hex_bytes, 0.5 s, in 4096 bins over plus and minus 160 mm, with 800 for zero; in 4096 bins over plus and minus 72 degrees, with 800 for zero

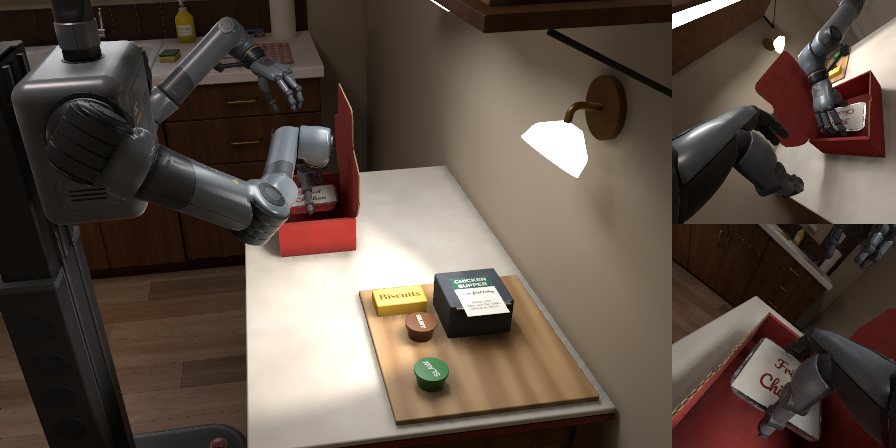R -90 705 1393, -1 100 5, -13 -5 99, 96, tips 17 -12 122, 29 105 124, 6 99 126, -17 101 122. L -151 535 1591, 32 94 -9, -73 31 61, 62, tips 17 -8 124, 27 -86 125, 6 -86 125, -13 -40 67. Base. Camera 770, -1 49 87, 100 3 0

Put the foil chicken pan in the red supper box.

7DE7DA9A38008008002457F97477D180186F7E480082780880081E7F68008008008008008005A4800800800800800800800800800800800800800800800
